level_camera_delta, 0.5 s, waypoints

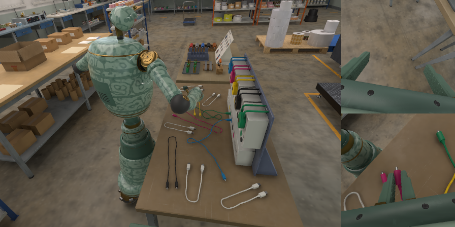R 31 747 1111, -44 74 50, 75 0 66, 13. L -413 637 1673, 42 75 51, 77 0 -64, 110. Base. Camera 1674, -3 58 81, 100 5 0

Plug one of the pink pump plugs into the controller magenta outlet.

R552495431499577500487 L500500500 B500500500
